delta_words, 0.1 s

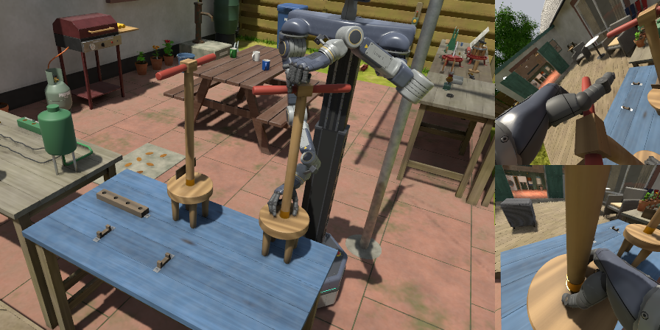R 207 903 1179, 4 84 -54, -98 -7 -18, 66, tips 21 9 125, 23 91 126, 8 89 124, -10 41 65, -21 40 59. L 171 391 1144, -27 95 -13, 86 30 41, 0, tips 108 -46 67, 21 -53 125, 5 -40 64, -10 -38 59, -21 -38 55. Base. Camera 1827, 3 51 86, 100 -7 0

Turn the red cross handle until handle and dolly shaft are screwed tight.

R left 1 down 10 away 3 tipaway 1 open 8t494494500i500500500m499503501l500500500 L left 7 down 1 away 51 tipaway 0 open 1t500501500i500499500r500500500l500500500 B500500500
